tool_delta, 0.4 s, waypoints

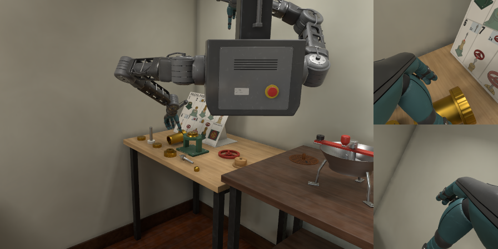R 229 -130 1642, 0 85 52, 20 -51 84, 96, tips 15 -12 123, 21 106 124, 4 106 125, -13 107 122. L -63 468 1728, 30 93 19, 54 0 -84, 81, tips 15 1 124, 21 -95 127, 4 -94 125, -13 -96 122. Base. Camera 564, 0 25 97, 100 0 0

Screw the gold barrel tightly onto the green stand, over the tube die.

R500500500500500501500t500500500i500500500r500500500 L497505531500500500485t500496500i500502498m500504500r500504500 B500500500
